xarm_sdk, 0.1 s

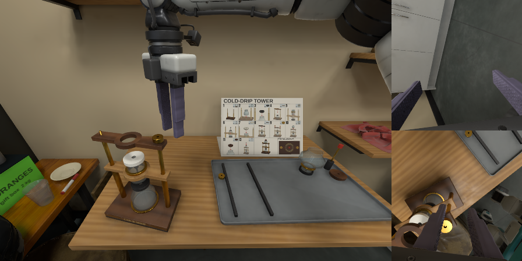R 473 -119 1201, 0 0 -100, -95 -30 0, 39. L -319 -28 602, -19 -84 -50, -20 54 -82, 128. Base. Head -24 30. Camera 152 -37 1381, 79 -36 -50, -41 -91 0
right.set_servo_cartesian([473.1, -119.3, 1201.3, 179.9, 0.2, -72.5])
right.set_gripper_position(262)
left.set_servo_cartesian([-318.9, -27.5, 601.8, -121.6, -15.8, 176.6])
left.set_gripper_position(850)
base.move(0.0, 0.0, 0.0)
head.move(-24.3, 29.8)

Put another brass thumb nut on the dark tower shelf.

right.set_servo_cartesian([472.5, -139.9, 1184.3, 179.9, 0.2, -59.5])
head.move(-24.2, 29.9)
